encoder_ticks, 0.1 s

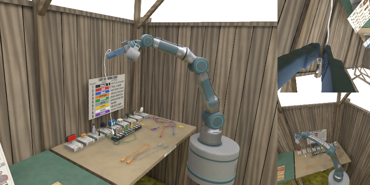R joints -41 17 57 -4 40 4, 599 474 1525, 72 56 -41, -62 79 -1, 10. Torso joints 188. Base. Camera -196 1503 1619, 48 -85 -23, -87 -50 5
1585,2245,2697,2002,2499,2091,10,188,0,0,2048

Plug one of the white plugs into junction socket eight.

1585,2249,2693,2009,2499,2085,6,188,0,0,2048
